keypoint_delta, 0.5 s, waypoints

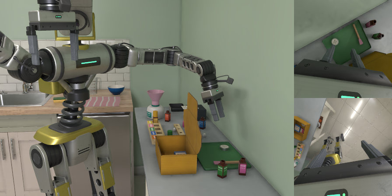R -244 90 796, 0 100 0, -63 0 -77, 110. L 300 379 1179, 28 94 -20, -58 0 -81, 50. Base. Camera 1366, 0 25 97, 100 0 0

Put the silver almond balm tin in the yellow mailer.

R500500500 L527610524509500502501500507 B500500500
